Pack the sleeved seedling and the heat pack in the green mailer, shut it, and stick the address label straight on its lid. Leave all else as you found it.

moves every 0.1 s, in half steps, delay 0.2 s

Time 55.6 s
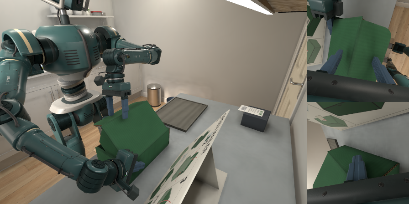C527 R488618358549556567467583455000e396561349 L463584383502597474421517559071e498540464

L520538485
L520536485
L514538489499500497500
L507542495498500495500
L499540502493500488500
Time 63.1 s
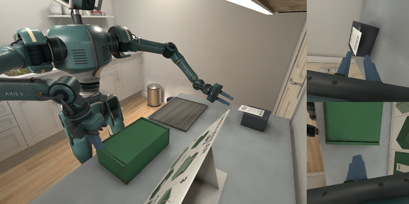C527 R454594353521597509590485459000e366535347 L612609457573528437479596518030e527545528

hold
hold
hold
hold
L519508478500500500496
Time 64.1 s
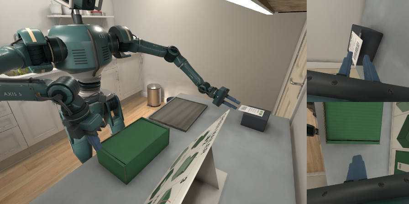C527 R453594353521597509590485459000e366535346 L619612450573528437479596518026e528550516

L517504488
hold
L502500501
L500500500500500500496
hold
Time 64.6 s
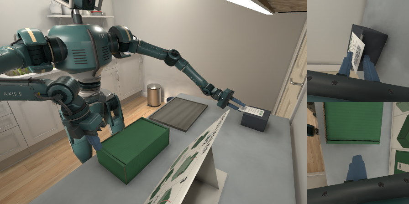C527 R453594353521597509590485459000e366535346 L623613447573528437479596518026e528553509

L500500500500500500496
hold
L500500500500500500496
hold
L500500500500500500497
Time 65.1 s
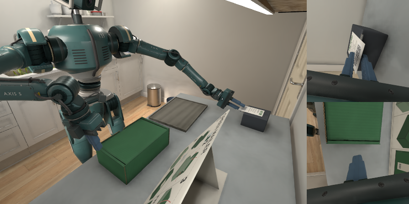C527 R453594353521597509590485459000e366535346 L623613447573528437479596518014e528553508

hold
L500500500500500500497
hold
L500500500500500500497
hold
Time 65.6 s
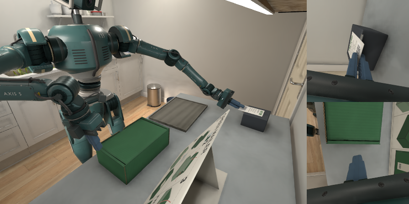C527 R453594353521597509590485459000e366535346 L623613447573528437479596518005e528553508

L497510501
L494498504
L490482506
L486466511
L485454513
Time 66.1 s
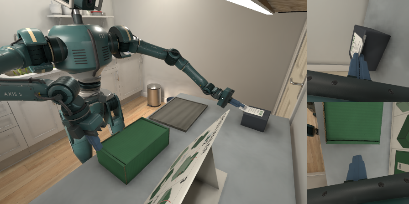C527 R453595353521597509590485459000e366535346 L622610447573528437479596518000e528551512

L480452515
L471446519
L457448515
L444456502
L424470483e488462543
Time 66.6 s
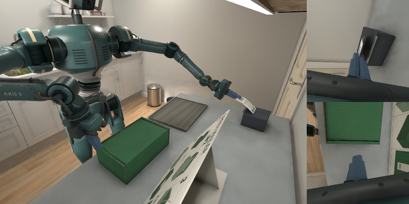C527 R453594353521597509590485459000e366535346 L615597452573528438479596518000e527542529

L410482470e489468532
L402488464e490480524
L400490463e494486517
L400490463
L400486463
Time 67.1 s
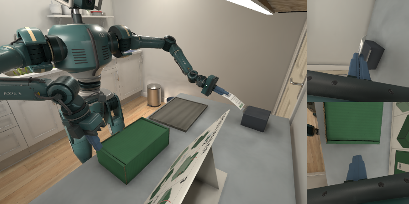C527 R453594353521597509590485459000e366534346 L594591447573528438479596518000e524535536

L401486461
L401488461
L401488461500500500500
L401488461e514502471
L403488462e517504460
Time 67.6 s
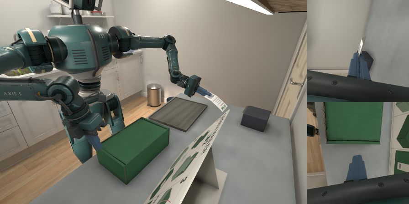C527 R453594353521597509590485459000e366535346 L565588436574528438479596518000e524535536

L404488460
L406494456500498500500
L407498453
L407502448e519528405
L409504445
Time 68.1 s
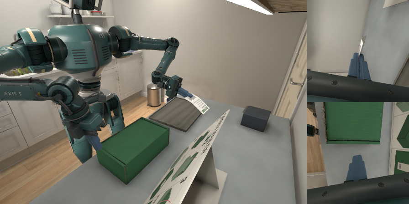C527 R453594353521597509590485459000e366535346 L541585427574528439479596518000e528537526

L413506442
L413508442
L413508442e482542387
L411508441e472538384
L413508440e462538390
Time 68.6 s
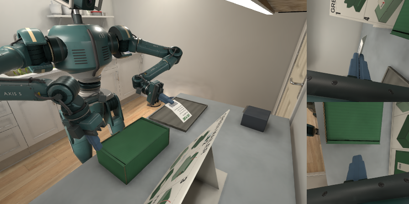C527 R453594353521597509590485459000e366535346 L514587412574528439478596517000e529550492

L413508442
L411508441
L411508441500500500500
L411508441e431528413
L413508442e425526421
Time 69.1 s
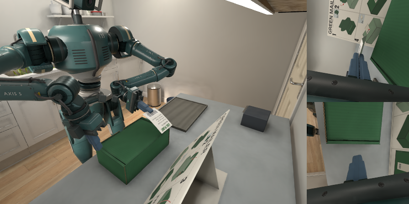C527 R453594353521597509590485459000e366535346 L493589398574528439478596517000e518558470

L411510441500500500500e416542439
L417508446e417548455
L447504468e448530475
hold
L501500498
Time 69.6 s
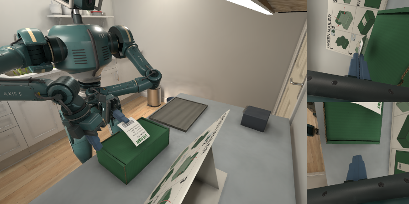C527 R453594353521597509590485459000e366535346 L470591384575528440478596517000e497568452

hold
L500502500
L502516501
R506502505 L503532499
R534510526 L502534501
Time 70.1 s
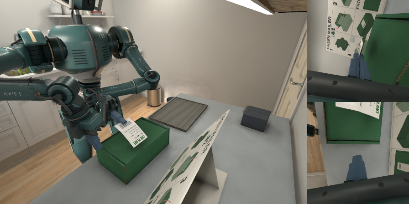C527 R453594353521597509590484459000e366535346 L469592383575527439478596517000e495570451

R565520549 L498526504
R583526562 L496522505
R584526565500502500500e594510512 L496522505
R582524564 L493522505
R579524561 L493522505
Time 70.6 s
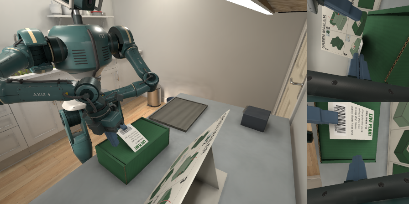C527 R469599365520597509590485459000e384538347 L469599384575527440478596517000e493573453

R561528548 L493524505
R542530532 L494522504
R522532515 L495514502
R507532503
R499520497
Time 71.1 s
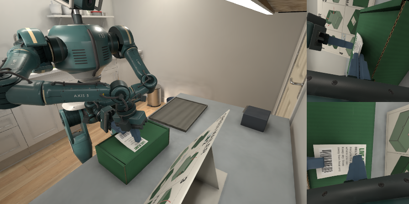C527 R484606376521597509590485459000e399542352 L467604385575527439479596517000e492576454

hold
hold
L500496500500500500510
L499494502500500500512
L488490510
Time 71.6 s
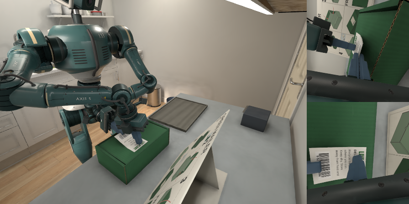C527 R484608376521597509590484459000e400543353 L467604385575527439479596517004e491576454

R498506499 L475488519502500501518
R496494500500500500500 L467486526e480534519
R490480506 L474484532e478556545
R471482524 L510472547e503554568
R454498535 L537460565498502499520e528538585
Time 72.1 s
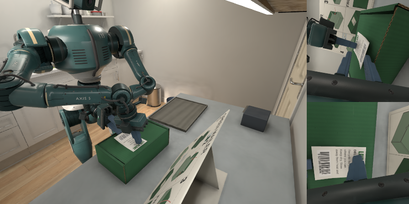C527 R483607376520597509590485459000e399543352 L462601390575528440478596518030e488582458

R465516527 L556460572498508499500e548528603
R488524510 L562466570499516497500e555518620
R500518500 L566470570501522498500e561504636
R500504500 L568472571498524499500e572474635
R496492503 L567474568498524499500
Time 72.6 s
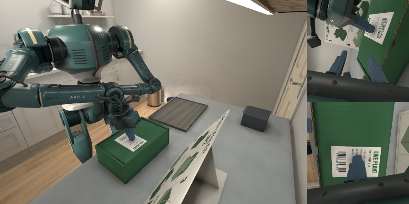C527 R476609382521597509590485459000e395544351 L476592407568528432480596520050e501588487

R488480510 L561476563500524500500
R470484525 L536484540500514500500
R454500535 L513494515
R466518524e482504496
R488524507e496504500
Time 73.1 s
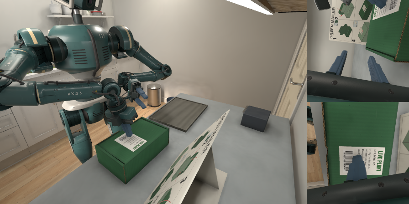C527 R471606386521597509590485459000e391543350 L488587420556528422483596522050e515576511

R499518502 L502502501500500500500
R502502501
R502472501
R499442497502500501540
R489430481500500500540
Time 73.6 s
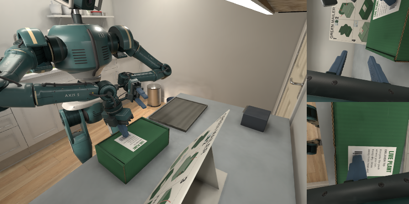C527 R469607387520597509590485459000e390542350 L488587420557528422484596522050e515576511

R477442465500500500540
R465456443500500500540
R455466427500500500533
R452468421
R452470421
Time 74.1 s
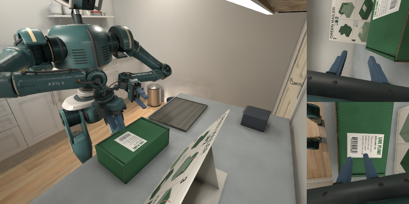C527 R462593376521597509590485458035e379535347 L488587420557528422484596522050e515576511

R450470420e432476498
R450470420
R452470421
R455472427
R471482455
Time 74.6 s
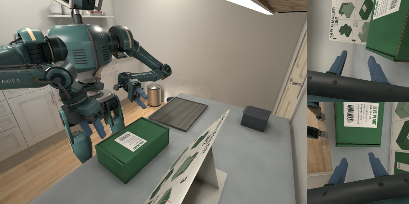C527 R448585355521597510590485459050e361531347 L488587420557528422484596522050e515576511

hold
R500500500
hold
hold
hold
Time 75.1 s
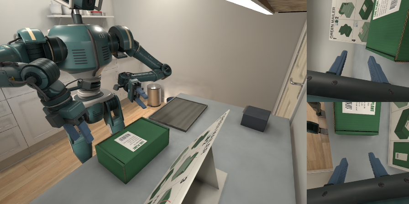C527 R445582349521597510590485459050e358530347 L488587420557528422484596522050e515576511

hold
hold
hold
hold
hold
